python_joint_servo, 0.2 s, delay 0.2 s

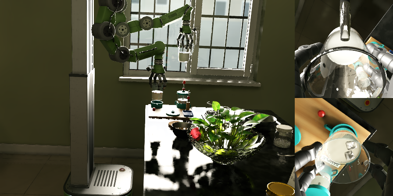R joints -38 -18 45 74 136 126 49, 369 32 914, 0 0 -100, -57 82 0, 62, tips 19 -41 146, 18 37 146, -18 38 146, -18 -42 146. L joints 11 10 84 21 115 154 -136, 562 293 1161, 0 0 -100, 50 -87 0, 65, tips 20 42 146, 18 -39 146, -18 -40 146, -18 43 146. Torso joints 847. Base. Camera 283 -2035 1354, 1 97 -24, 100 0 4
right.servo_j([-0.672, -0.312, 0.793, 1.289, 2.367, 2.202, 0.859])
right.gripper.move(0.062)
right.move_thumb(0.019, -0.041, 0.146)
right.move_index(0.018, 0.037, 0.146)
right.move_middle(-0.018, 0.038, 0.146)
right.move_ring(-0.018, -0.042, 0.146)
left.servo_j([0.196, 0.181, 1.468, 0.361, 2.012, 2.680, -2.376])
left.gripper.move(0.065)
left.move_thumb(0.020, 0.042, 0.146)
left.move_index(0.018, -0.039, 0.146)
left.move_middle(-0.018, -0.040, 0.146)
left.move_ring(-0.018, 0.043, 0.146)
torso.move(0.847)
base.move(0.000, 0.000, 0.000)

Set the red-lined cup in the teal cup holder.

right.servo_j([-0.674, -0.291, 0.740, 1.279, 2.407, 2.133, 0.902])
right.gripper.move(0.048)
right.move_thumb(0.018, -0.033, 0.146)
right.move_index(0.018, 0.018, 0.142)
right.move_middle(-0.018, 0.020, 0.143)
right.move_ring(-0.018, -0.019, 0.142)
left.servo_j([0.196, 0.180, 1.476, 0.357, 2.009, 2.684, -2.379])
left.gripper.move(0.050)
left.move_thumb(0.019, 0.010, 0.138)
left.move_index(0.018, 0.008, 0.129)
left.move_middle(-0.018, 0.007, 0.129)
left.move_ring(-0.018, -0.006, 0.130)
